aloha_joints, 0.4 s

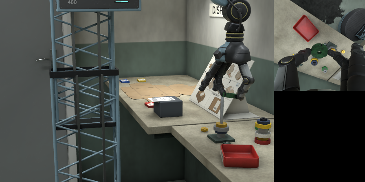R joints -13 70 39 90 -58 44 -129, 613 454 215, -2 -1 -100, -88 -47 2, 51, tips 0 -38 176, 30 108 170, 0 36 178, -30 95 176. Torso joints 883. Base. Camera 1917 -150 511, -96 20 -20, 20 98 -1
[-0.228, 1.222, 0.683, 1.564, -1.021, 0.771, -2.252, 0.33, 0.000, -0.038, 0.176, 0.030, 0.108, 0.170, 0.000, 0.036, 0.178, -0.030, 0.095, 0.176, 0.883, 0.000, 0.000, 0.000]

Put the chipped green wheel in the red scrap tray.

[-0.223, 1.386, 0.660, 1.340, -1.026, 0.786, -2.267, 0.23, 0.000, -0.024, 0.173, 0.030, 0.109, 0.170, 0.000, 0.015, 0.173, -0.030, 0.095, 0.176, 0.883, 0.000, 0.000, 0.000]
